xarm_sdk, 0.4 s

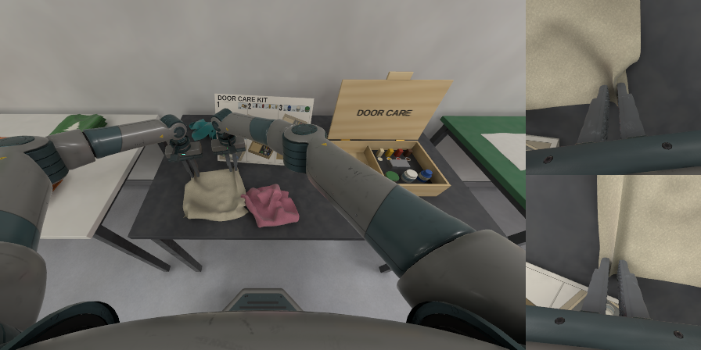R 690 139 17, 0 0 -100, -21 98 0, 13. L 654 308 17, 0 0 -100, -21 98 0, 13. Base. Head 0 52. Camera 132 3 682, 61 0 -79, 0 -100 0
right.set_servo_cartesian([690.0, 139.4, 16.8, -179.8, 0.0, -168.1])
right.set_gripper_position(86)
left.set_servo_cartesian([653.9, 308.2, 17.0, -179.9, 0.1, -168.1])
left.set_gripper_position(86)
base.move(0.0, 0.0, 0.0)
head.move(0.0, 51.9)

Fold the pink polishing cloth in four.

right.set_servo_cartesian([691.6, 128.6, 17.2, -179.8, -0.1, -168.1])
right.set_gripper_position(263)
left.set_servo_cartesian([651.3, 318.4, 17.3, -179.8, 0.0, -168.1])
left.set_gripper_position(259)
